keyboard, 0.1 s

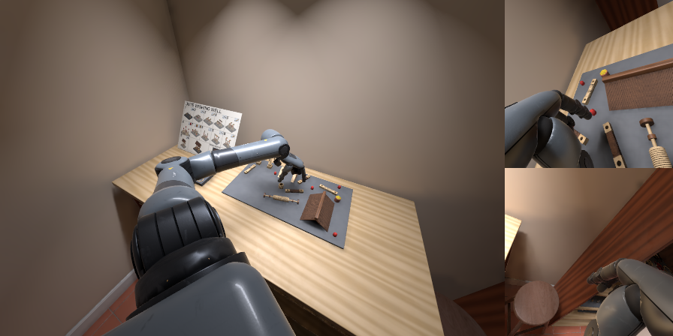R 562 259 -78, 0 100 0, 87 0 50, 96, tips 17 -13 122, 29 106 123, 6 107 125, -18 107 121. L 178 515 557, -1 100 0, -99 -1 -12, 64, tips 17 8 123, 28 -100 125, 6 -44 75, -13 -40 67. Base. Head 60 39. Camera 1399, 0 63 78, 100 0 0

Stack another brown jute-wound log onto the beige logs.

L> d5 f6 s1 e1 x1
